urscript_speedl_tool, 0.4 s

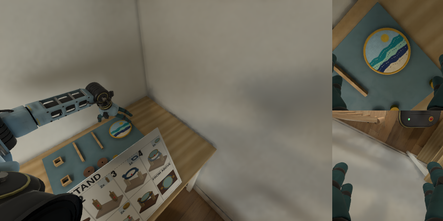R 426 311 36, 0 100 0, -94 0 34, 112, tips 19 -66 131, 19 66 131, -19 66 131, -19 -66 131. L -268 559 486, 1 97 25, 100 0 -3, 112, tips 19 79 124, 19 -78 123, -19 -78 123, -19 78 123. Base. Head 20 46. Camera 681, 0 72 70, 100 0 0

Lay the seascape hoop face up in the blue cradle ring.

speedl(in_tool([0.000, 0.000, 0.000, 0.00, 0.00, 0.00]), a=5) # right
rq_move(0) # right
set_thumb([0.000, 0.000, 0.000]) # right
set_index([0.000, 0.000, 0.000]) # right
set_middle([0.000, 0.000, 0.000]) # right
set_ring([0.000, 0.000, 0.000]) # right
speedl(in_tool([-0.013, -0.002, 0.038, -0.01, -0.06, 0.00]), a=5) # left
rq_move(0) # left
set_thumb([0.000, 0.000, 0.000]) # left
set_index([0.000, 0.000, 0.000]) # left
set_middle([0.000, 0.000, 0.000]) # left
set_ring([0.000, 0.000, 0.000]) # left
set_base([0.000, 0.000, 0.000])
set_head([0.00, 0.00])
